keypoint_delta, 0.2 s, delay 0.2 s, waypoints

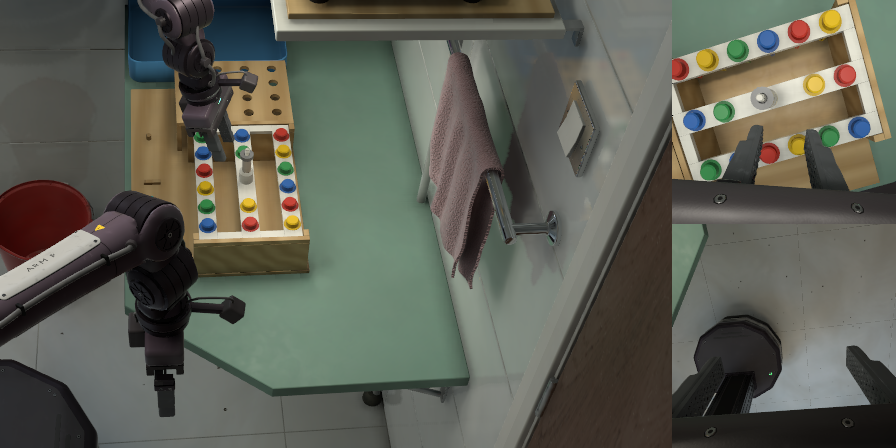R -108 1254 799, 0 100 0, 10 0 -99, 110. L -67 1379 1345, 28 96 -3, -25 5 -97, 37. Base. Camera 2317, 7 76 65, 100 -9 0

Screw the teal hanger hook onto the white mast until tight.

R501500500499500500499500500 L448525475426509515491508471 B500500500
